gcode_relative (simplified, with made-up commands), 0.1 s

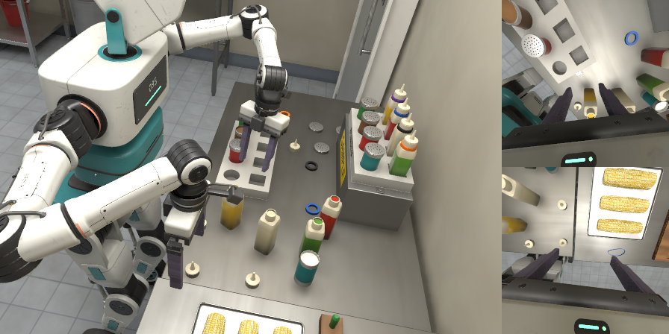R 360 -345 1058, 0 0 -100, 0 -100 0, 128. L 422 53 1010, -5 -11 -99, 95 -32 -1, 66. Base. Camera 526 -849 1780, -9 75 -66, 97 21 11

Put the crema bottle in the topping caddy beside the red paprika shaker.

T2 G91 G1 X13.2 Y-26.0 Z4.3 A-1.4 B0.5 C0.0 S65.9
